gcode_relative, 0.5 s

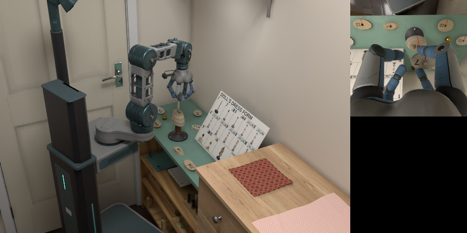R 442 -109 266, 1 2 -100, 91 42 1, 48, tips 0 -27 153, 40 0 158, 0 40 157, -21 0 151. Base. Camera -1000 -1467 1300, 62 60 -50, 70 -71 0

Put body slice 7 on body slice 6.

G91 G1 X-0.1 Y-0.4 Z-72.1 A2.4 B-1.0 C0.1 S33.1
